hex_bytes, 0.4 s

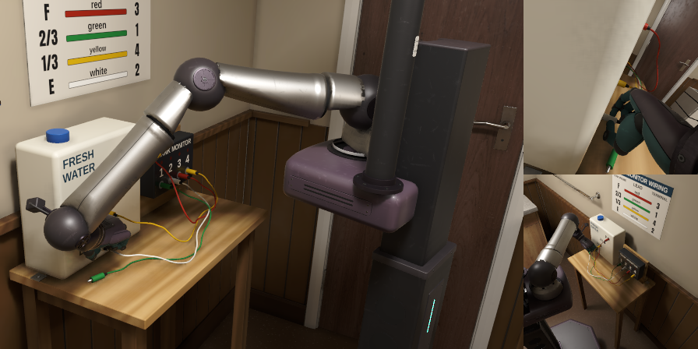R -301 579 1008, -17 90 41, 43 -31 85, 0, tips 17 36 106, 18 58 108, 7 45 63, -10 43 56, -22 42 51. Base. Camera 1420, 3 35 94, 100 -8 0

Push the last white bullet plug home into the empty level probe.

80C8017FC7FC7F67FFFFF81485D7B48177B27B3800800800800800800800800800800800800
